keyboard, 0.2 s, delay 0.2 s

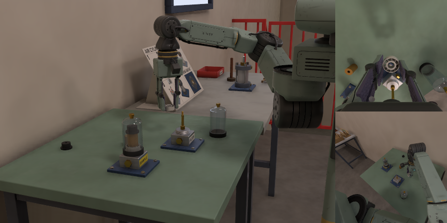R -3 326 1238, 0 100 0, 95 0 32, 36. Base. Camera 434, -1 28 96, 100 2 0

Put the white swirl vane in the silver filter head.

> d13 r15 s34 x7
